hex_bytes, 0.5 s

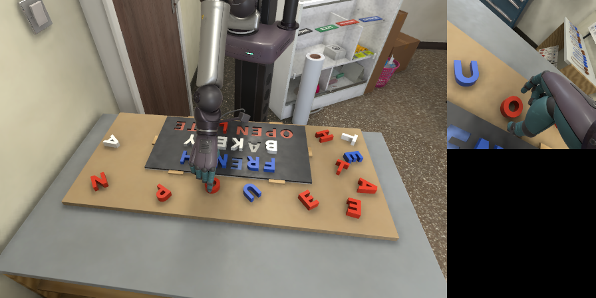R -46 619 489, 0 100 0, -12 0 -99, 42, tips 15 7 125, 15 86 126, 6 43 74, -10 40 66, -21 40 59. Base. Camera 682, -1 71 70, 100 2 0

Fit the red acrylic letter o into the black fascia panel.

8008008007F97EA8008F4800800800800800800800800800800800800800800800800800800
